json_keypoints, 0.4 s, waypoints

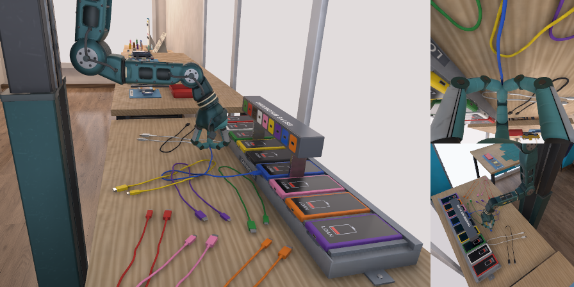R 341 -12 32, 8 33 -94, -72 67 17, 0, tips 0 -11 136, 10 6 136, -3 2 135. Base. Camera 61 -925 412, 29 89 -36, 95 -30 4
{"arm": {"points": [331.4, -51.3, 144.8, 348.8, -18.4, 30.3, 334.1, -4.7, 33.8], "thumb": [0.0, -10.9, 136.2], "index": [9.6, 5.5, 136.5], "middle": [-3.1, 1.8, 134.8]}, "base": [0.0, 0.0, 0.000]}

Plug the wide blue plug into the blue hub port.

{"arm": {"points": [331.4, -51.4, 148.9, 351.6, -21.1, 33.6, 331.2, -2.1, 38.5], "thumb": [0.0, 6.1, 122.2], "index": [-12.9, -7.5, 115.0], "middle": [13.9, -8.2, 115.8]}, "base": [0.1, 0.0, 0.000]}
